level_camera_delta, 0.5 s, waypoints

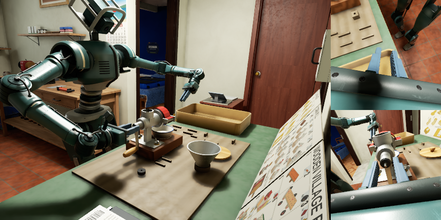R -119 300 811, 59 0 81, 81 0 -59, 32. L 118 303 1350, -52 72 -47, -44 24 86, 22. Base. Camera 450, 1 27 96, 100 -3 0

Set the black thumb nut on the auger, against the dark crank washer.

R483500476500500500500 L500500500500500500500
